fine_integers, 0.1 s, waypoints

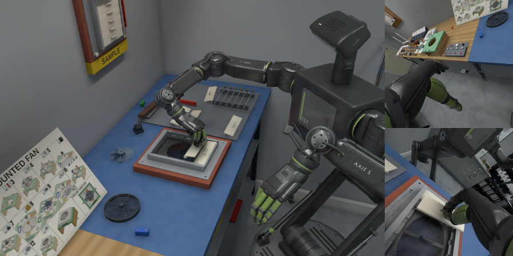R 428 -264 898, -2 14 -99, -71 70 11, 0, tips 15 39 124, 23 53 126, 6 54 125, -10 43 56, -22 42 51. L 441 251 1033, 0 0 -100, -100 0 0, 96, tips 15 12 123, 21 -106 124, 4 -106 125, -13 -107 122, -28 -104 102. Base. Camera 885 783 1744, -32 -76 -56, -91 41 -3
42807,-26376,89752,-11863,28683,2106,0,1472,3917,12424,2330,5321,12577,577,5379,12467,-998,4252,5606,-2176,4188,5123,44109,25118,103305,22202,-22203,-41,9600,1506,1197,12309,2110,-10565,12424,399,-10619,12530,-1253,-10688,12155,-2813,-10438,10222,0,0,0

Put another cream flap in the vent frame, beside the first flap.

42726,-26559,89152,-11838,29065,1899,0,1709,5302,11950,2182,4583,12307,525,4779,12216,-949,4128,5692,-2112,4103,5203,44173,25104,103307,22205,-22208,-34,9600,1506,1197,12309,2109,-10565,12424,399,-10619,12530,-1253,-10688,12155,-2813,-10438,10222,24,8,2
